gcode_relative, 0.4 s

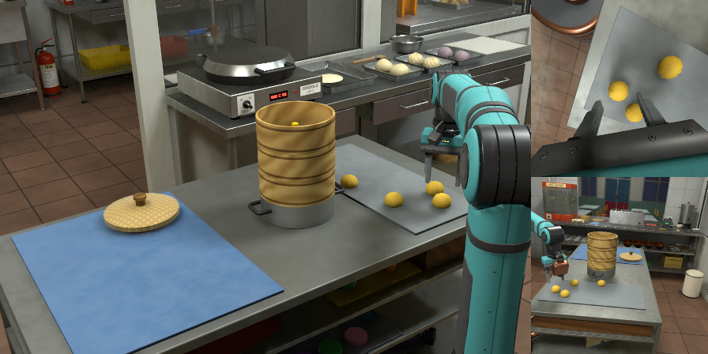R 448 -363 81, 0 1 -100, 84 55 1, 59. Base. Camera -434 774 736, 75 -52 -42, -59 -81 -4

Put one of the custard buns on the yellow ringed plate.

G91 G1 X0.0 Y-0.2 Z-0.6 A-0.4 B0.1 C0.2 S59.0
